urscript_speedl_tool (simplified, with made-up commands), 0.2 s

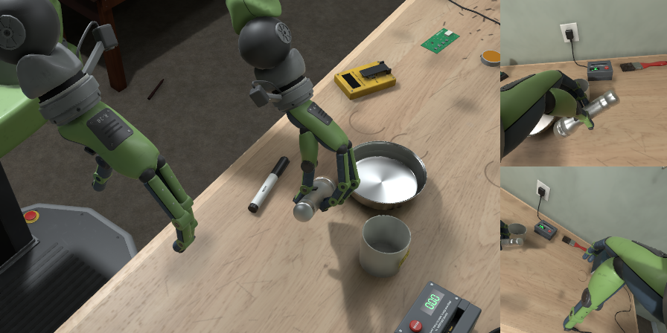R -141 608 497, 0 100 0, 80 0 -61, 118, tips 15 -28 141, 23 110 144, 6 110 144. L 82 793 670, -12 92 -36, -95 0 31, 26, tips 15 -23 148, 23 -63 144, 6 -65 144. Camera 904, -1 73 68, 100 2 0

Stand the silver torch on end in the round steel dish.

right: speedl(in_tool([0.000, 0.000, 0.000, 0.00, 0.00, 0.00]), a=5)
right: rq_move(0)
right: set_thumb([0.000, 0.000, 0.000])
right: set_index([0.000, 0.000, 0.000])
right: set_middle([0.000, 0.000, 0.000])
left: speedl(in_tool([-0.063, -0.065, -0.097, 0.00, 0.73, 0.04]), a=5)
left: rq_move(230)
left: set_thumb([0.000, 0.000, 0.000])
left: set_index([0.000, 0.000, 0.000])
left: set_middle([0.000, 0.000, 0.000])
